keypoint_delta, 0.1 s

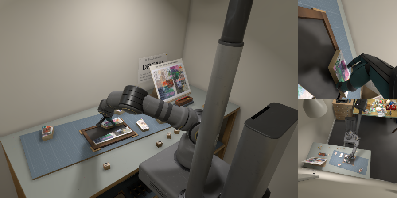R -158 690 1014, 41 87 27, -56 1 83, 32, tips 13 9 104, 12 69 105, 5 38 53. Base. Camera 738, 3 46 89, 100 -7 0

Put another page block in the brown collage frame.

R500501502490501511507501486t500511499i501489499m500500501 B500500500
